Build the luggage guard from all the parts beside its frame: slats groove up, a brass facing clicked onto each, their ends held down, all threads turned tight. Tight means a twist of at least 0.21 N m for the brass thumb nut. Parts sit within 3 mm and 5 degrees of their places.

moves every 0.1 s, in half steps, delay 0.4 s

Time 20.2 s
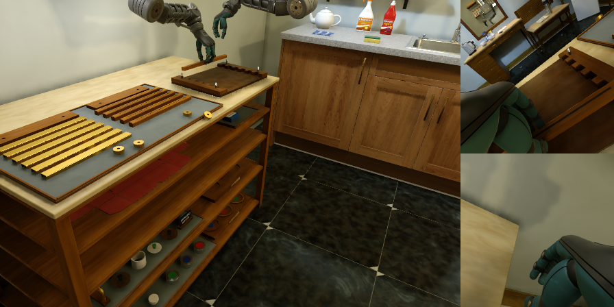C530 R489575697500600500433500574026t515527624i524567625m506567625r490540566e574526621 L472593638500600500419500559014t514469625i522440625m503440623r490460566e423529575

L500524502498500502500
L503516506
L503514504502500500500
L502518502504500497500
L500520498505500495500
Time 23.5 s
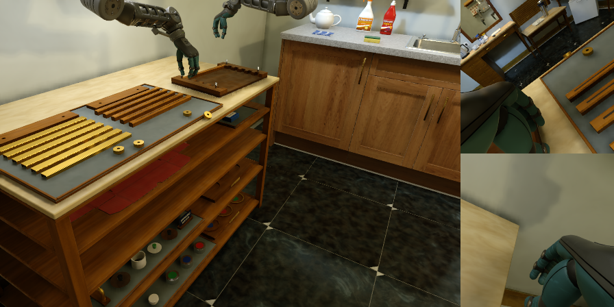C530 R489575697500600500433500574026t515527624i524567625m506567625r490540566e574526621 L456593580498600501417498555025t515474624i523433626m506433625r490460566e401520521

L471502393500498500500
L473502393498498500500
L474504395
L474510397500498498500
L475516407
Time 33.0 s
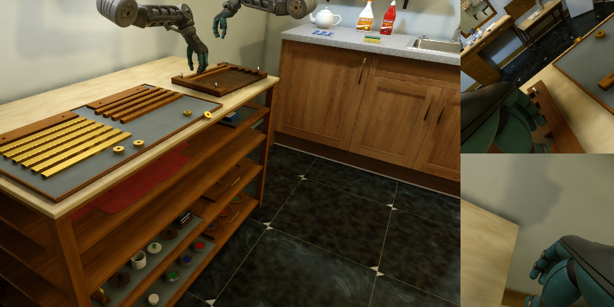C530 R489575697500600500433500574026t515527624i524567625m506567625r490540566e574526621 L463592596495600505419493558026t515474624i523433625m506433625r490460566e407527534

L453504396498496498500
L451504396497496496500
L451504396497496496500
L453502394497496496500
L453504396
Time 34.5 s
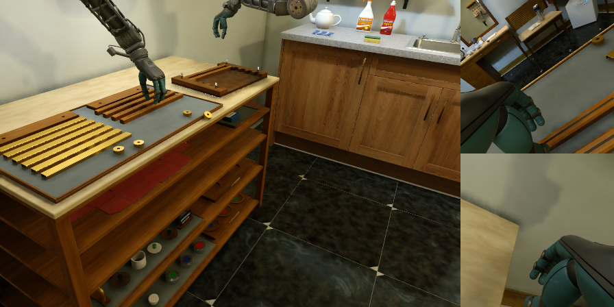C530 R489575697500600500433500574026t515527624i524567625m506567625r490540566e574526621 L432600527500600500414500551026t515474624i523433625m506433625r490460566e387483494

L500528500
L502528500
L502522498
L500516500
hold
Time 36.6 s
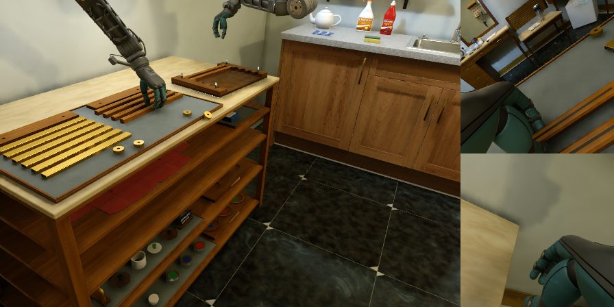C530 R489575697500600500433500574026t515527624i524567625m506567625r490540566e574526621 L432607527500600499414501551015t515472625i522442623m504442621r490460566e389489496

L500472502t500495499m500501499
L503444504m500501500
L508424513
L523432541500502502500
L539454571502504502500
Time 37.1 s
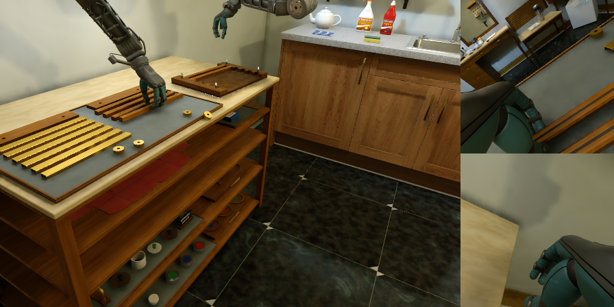C530 R489575697500600500433500574026t515527624i524567625m506567625r490540566e574526621 L432606527500600500414501551015t515474625i522444623m503444621r490460566e389488495

L553478591502504502500
L553492595502502502500
L554500597503502504500
L554500597503504504500
L556500597
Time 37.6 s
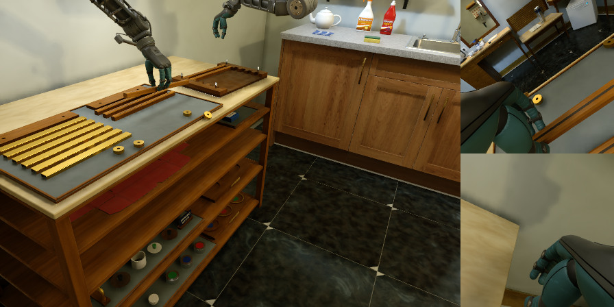C530 R489575697500600500433500574026t515527624i524567625m506567625r490540566e574526621 L438591537499600500415499553015t514473625i522444623m503443621r490460566e387483495

L554500597502504502500
L553500595502504502500
L555500595503504504500
L555500595
L554500597503502504500
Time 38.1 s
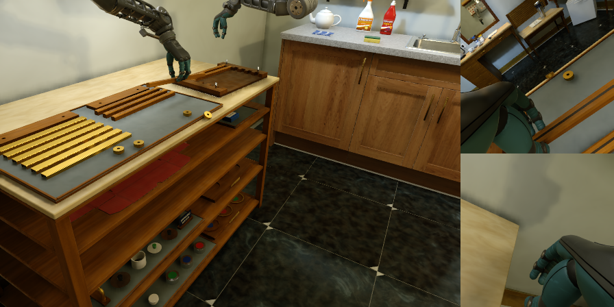C530 R489575697500600500433500574026t515527624i524567625m506567625r490540566e574526621 L452591562497600502416497555015t514473625i522444623m503443621r490460566e395505505

L553500595503504504500
L553500595502504502500
L555500595502504502500
L553500595
L555500595503504504500
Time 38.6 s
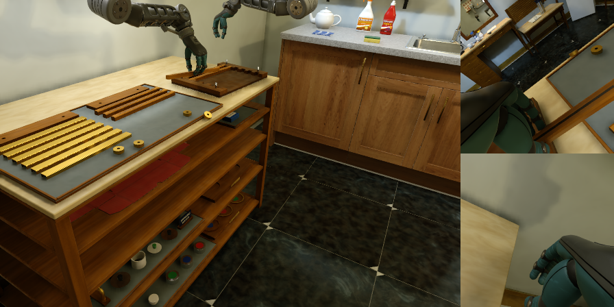C530 R489575697500600500433500574026t515527624i524567625m506567625r490540566e574526621 L466591587494600504418493557015t514473625i522444623m503443621r490460566e406524524

L553500595505504503500
L550508589
L545518578502502502500
L528530550
L512536522
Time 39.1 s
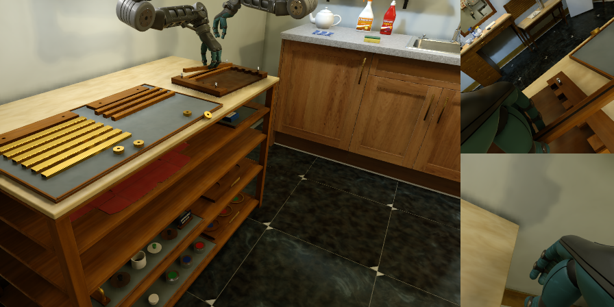C530 R489575697500600500433500574026t515527624i524567625m506567625r490540566e574526621 L480591612492600505421491560015t514473625i522444623m503443621r490460566e420533549

L500526502
L500510498
hold
hold
L501504496506494499500
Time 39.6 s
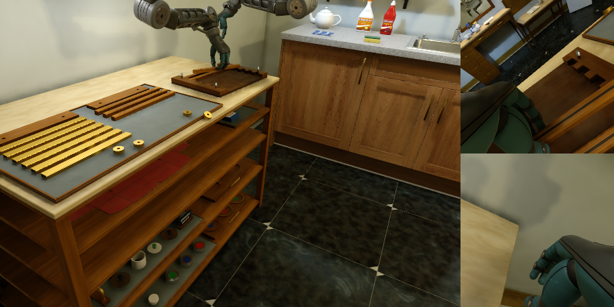C530 R489575697500600500433500574026t515527624i524567625m506567625r490540566e574526621 L487597625491599506421489561015t514473625i522444623m503443621r490460566e430533566

L501510496512490498500
L501516496
L500518500504496501500
L505516505
L507512505502500498500
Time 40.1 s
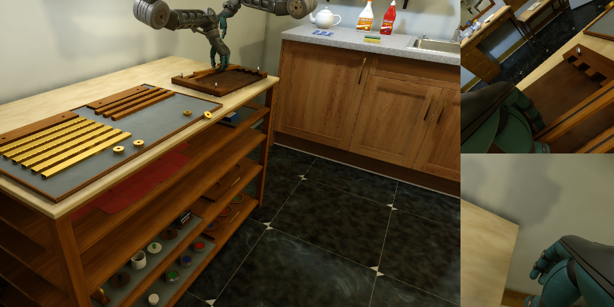C530 R489575697500600500433500574026t515527624i524567625m506567625r490540566e574526621 L488599625492599509420488559015t514473625i522444623m503443621r490460566e430534564

L502512502
L498516498504500497500
L498516498504500497500
L500514498504500497500
L500506500
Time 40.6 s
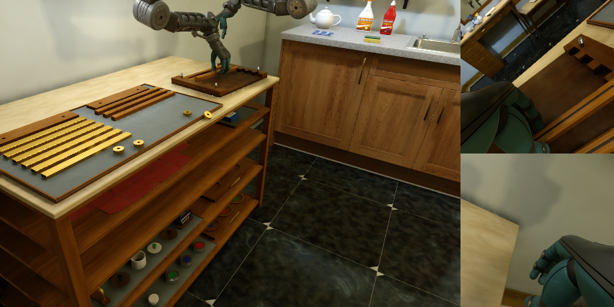C530 R489575697500600500433500574026t515527624i524567625m506567625r490540566e574526621 L488603626492599512418486556015t514473625i522444623m503443621r490460566e430534562

hold
hold
hold
Lt500496499i500502499
Lt500499500i500501500m500501500
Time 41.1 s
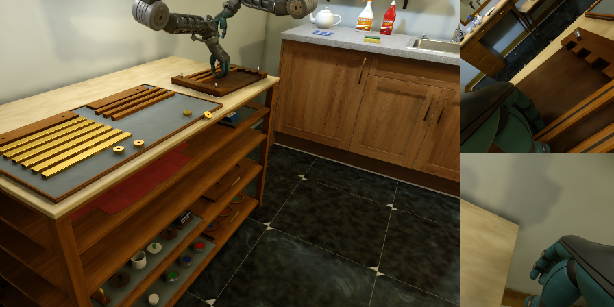C530 R489575697500600500433500574026t515527624i524567625m506567625r490540566e574526621 L488605626494599515418486556015t514473625i522444623m503443621r490460566e429534561

Lt500501500i500499500m500499500
L500498500t500503500i500497500m500497500
L500482500t500503500i500496500m500496500
L498460498i500498500m500498500
L487436484t500500499i501496501m501496502
L472428462498498498500t501498499i501495502m502495503e467500455
L453450434496498499500i501494502m502495503e457498432
L440482416496498499500m502496502
L435500407496498499500t500499500i500498501
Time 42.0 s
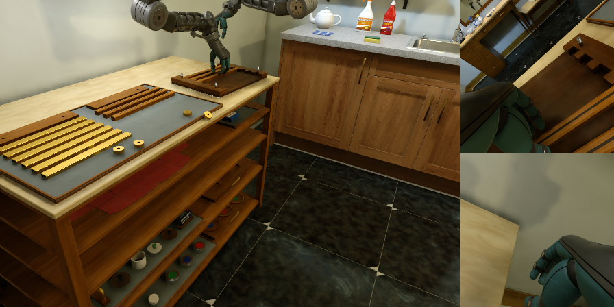C530 R489575697500600500433500574026t515527624i524567625m506567625r490540566e574526621 L488600625494599515418486556022t514477625i522440623m503440621r490460566e428534560

L435504405493498497500t500499500
L435504405i500499500
L435504407496498499500
L435504407496498499500
L435504407493498497500
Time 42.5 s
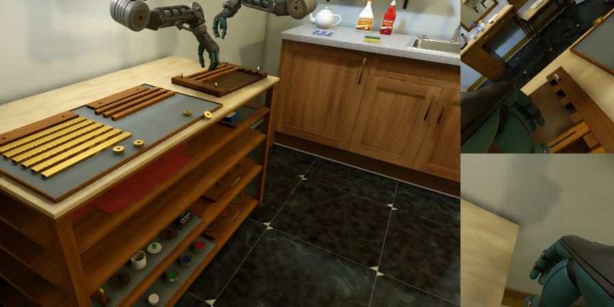C530 R489575697500600500433500574026t515527624i524567625m506567625r490540566e574526621 L475592606495599512417489555026t515475624i524433625m506433625r490460566e416532543

L435504407
L433504407496498499500
L435504405496498499500
L435504405493498497500
L435504407
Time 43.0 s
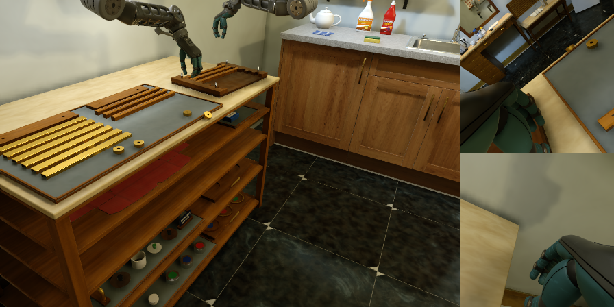C530 R489575697500600500433500574026t515527624i524567625m506567625r490540566e574526621 L458593582497600508416493554026t515474624i524433625m506433625r490460566e403521521

L435504407496498499500
L435504407496498499500
L435504407496498499500
L437508409495498497500
L440514416495498497500
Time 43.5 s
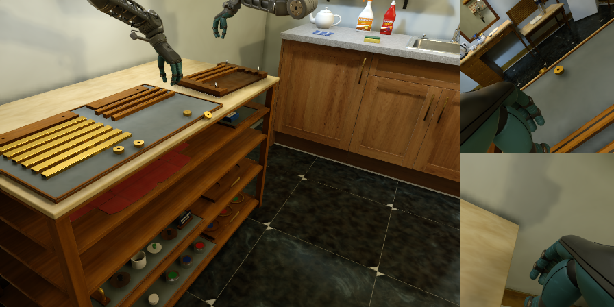C530 R489575697500600500433500574026t515527624i524567625m506567625r490540566e574526621 L441594557498600504415496553026t515474624i524433625m506433625r490460566e392502503

L459528444
L479536471498500500500
L496526490
hold
hold
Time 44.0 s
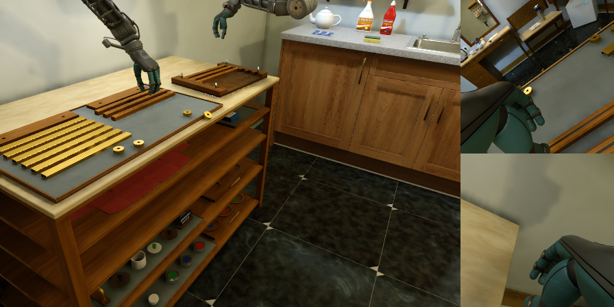C530 R489575697500600500433500574026t515527624i524567625m506567625r490540566e574526621 L425596534500600501414500551026t515474624i524433625m506433625r490460566e386482496

hold
L502510500
L502522500
L502528500
L502528500
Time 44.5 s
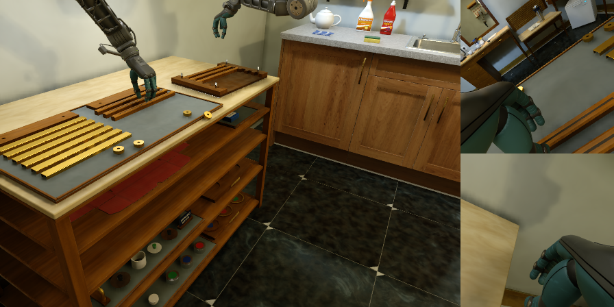C530 R489575697500600500433500574026t515527624i524567625m506567625r490540566e574526621 L424600532500600500414500551026t515474624i524433625m506433625r490460566e386483496

L500522500
L500516500
L500508500
hold
hold
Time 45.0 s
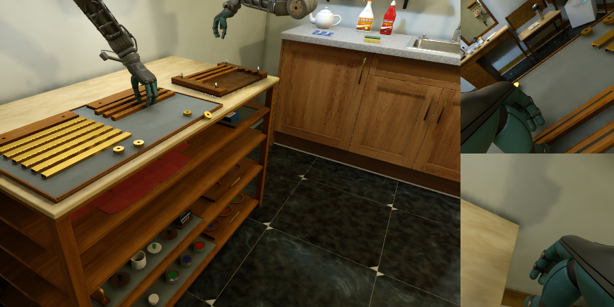C530 R489575697500600500433500574026t515527624i524567625m506567625r490540566e574526621 L424606532500600500414500551026t515474624i524433625m506433625r490460566e388487496

Lt500496500i498502500m499502500
Lt500494500i498505499m499505498
Lt499493500i499505499
Lt499492499i500505499m499505498
Lt499491498i500505499m499505498
Lt499491498
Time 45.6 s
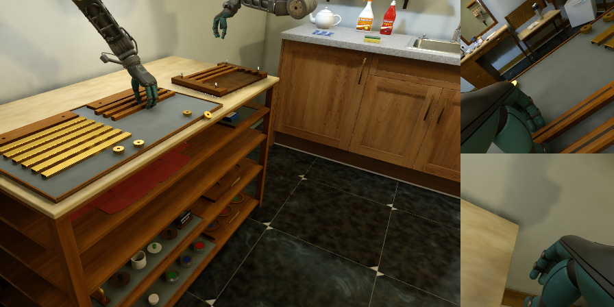C530 R489575697500600500433500574026t515527624i524567625m506567625r490540566e574526621 L424608532500600500414500551023t515472624i522434625m506434625r490460566e389489497

Li500504499
Lm499505498
Lt500491498
hold
hold
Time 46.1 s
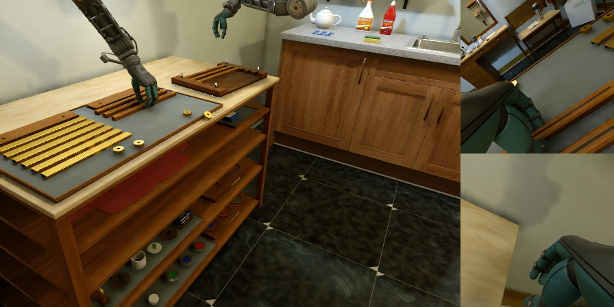C530 R489575697500600500433500574026t515527624i524567625m506567625r490540566e574526621 L424607532500600500414500551014t514468624i522439624m504438623r490460566e389489497

L500488500
L500472502
L503444504
L508424513
L528432536500502502500
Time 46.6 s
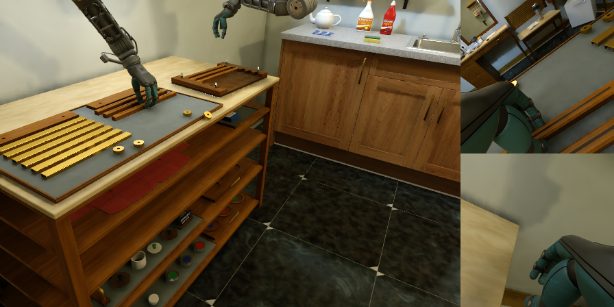C530 R489575697500600500433500574026t515527624i524567625m506567625r490540566e574526621 L424607532500600500414500551014t514468625i522439624m503439623r490460566e389489497

L550454563500504502500
L567478581
L570492586502504502500
L570500586
L572500586503504504500
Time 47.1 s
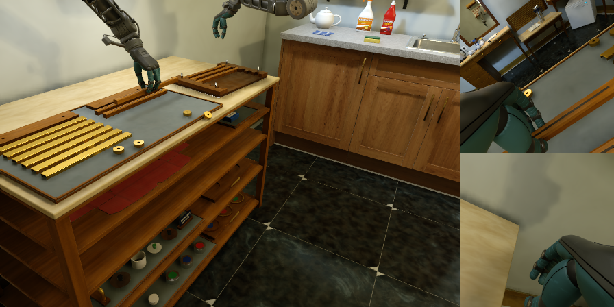C530 R489575697500600500433500574026t515527624i524567625m506567625r490540566e574526621 L428593537499600500415499552014t514468625i522439624m503439623r490460566e385481495

L570500584
L570500584502502502500
L570500584502504502500
L572500584502504502500
L570500586503504504500
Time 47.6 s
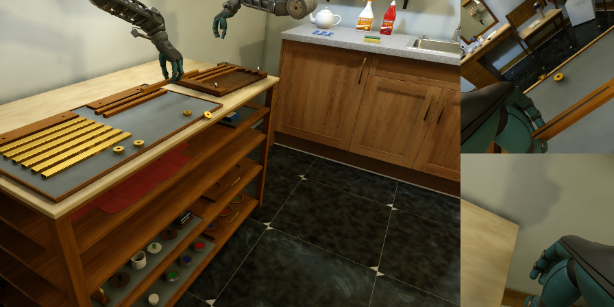C530 R489575697500600500433500574026t515527624i524567625m506567625r490540566e574526621 L446591559497600502416497555014t514468625i522439624m503439623r490460566e392501502

L570500584
L570500586502504502500
L570500584502504502500
L570498584503504504500
L570498584
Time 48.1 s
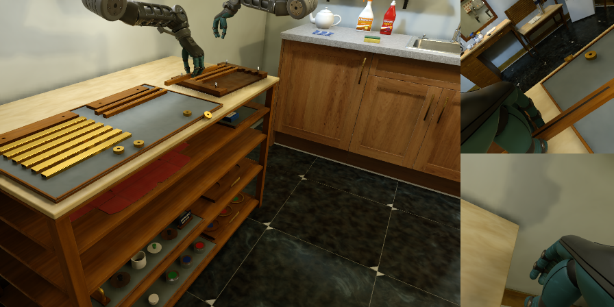C530 R489575697500600500433500574026t515527624i524567625m506567625r490540566e574526621 L464591581495600503418494557014t514468625i522439624m503439623r490460566e405521519

L570500584502502502500
L568502585504504501500
L565508579
L557518570502502502500
L537530543502502502500
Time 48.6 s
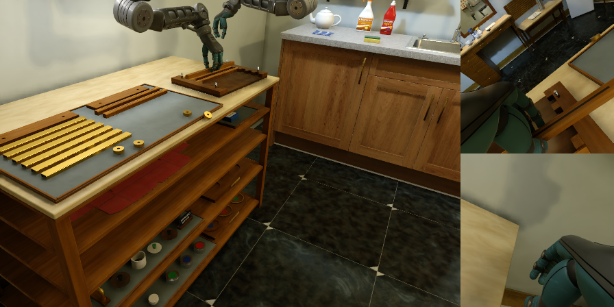C530 R489575697500600500433500574026t515527624i524567625m506567625r490540566e574526621 L482591603493600504420492559014t514468625i522439624m503439623r490460566e419533542

L515536518
L500526502
hold
hold
hold
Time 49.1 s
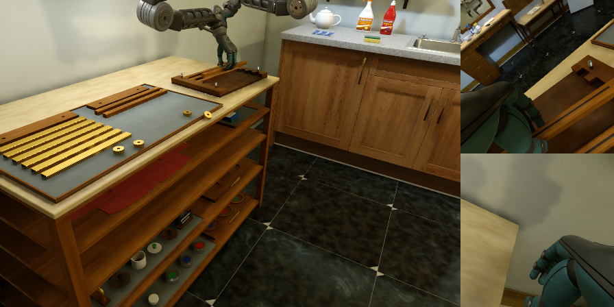C530 R489575697500600500433500574026t515527624i524567625m506567625r490540566e574526621 L495596620491599506422489561014t514468625i522439624m503439623r490460566e433535561

L498506500491496497500
L496510503485492496500
L497514505487494496500
L499516504
L503516504
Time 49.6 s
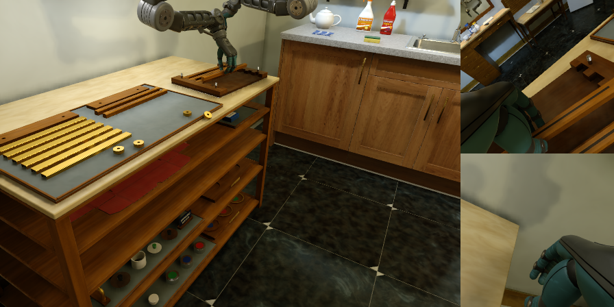C530 R489575697500600500433500574026t515527624i524567625m506567625r490540566e574526621 L495598620492599507422490561014t514468625i522439624m503439623r490460566e434535562

L503512504
L502512502504500499500
L500516500506500497500
L499516496
L498512498504500497500
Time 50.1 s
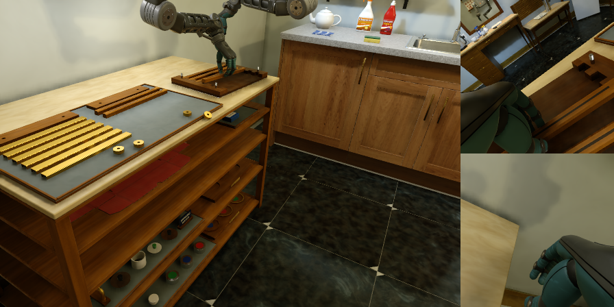C530 R489575697500600500433500574026t515527624i524567625m506567625r490540566e574526621 L495602620494600499419496559014t514468625i522439624m503439623r490460566e436535564

L500506498
hold
L500502500
hold
Lt500493498i500503499m500503498
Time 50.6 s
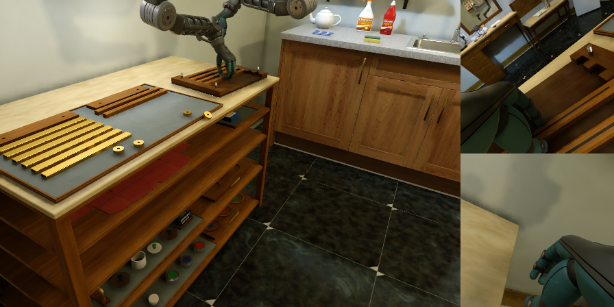C530 R489575697500600500433500574026t515527624i524567625m506567625r490540566e574526621 L495605620496600502419495559014t514468625i522439624m503439623r490460566e435535563

Lt500498500i500501500m500501500
Lt500501500i500499500m500499500
Lt500503500i500497500m500497500
L500498500t500504500i500496500m500496500
L500480500
L498458498t501505500i500500501m501499501
L483436484t501503499i501499500m502500501
L464430465498498498500t501501499i501499500m502499501e464502453
L442452440i501498500m502498501
